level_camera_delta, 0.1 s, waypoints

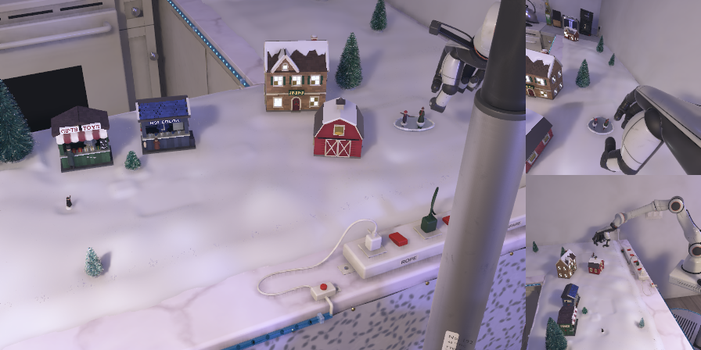R 371 714 1282, -29 95 10, 23 -4 97, 25, tips 23 34 156, 24 99 157, 8 62 105, -14 57 94, -30 56 84. Camera 824, 0 58 81, 100 0 0

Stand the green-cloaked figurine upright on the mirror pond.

R501470444498499500512t497492510i498508510m500500500r500500500l500500500
